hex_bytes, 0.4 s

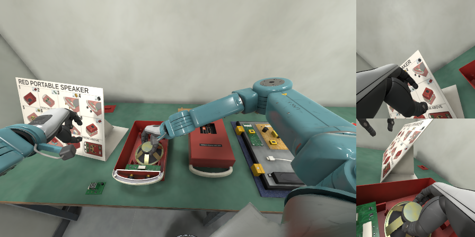R -126 436 289, -33 91 -24, -60 0 80, 48, tips 16 15 124, 21 78 125, 4 79 125. L -316 289 254, -11 91 40, 26 42 -87, 23, tips 15 -20 124, 15 -73 125, 6 -43 74. Base. Head -29 43. Camera 484, 0 68 73, 100 0 0

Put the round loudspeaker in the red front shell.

81C8027CB8008008007637E964687480E94A8428008B8829800800800800800800C25800800800800800800800800800800800800800800
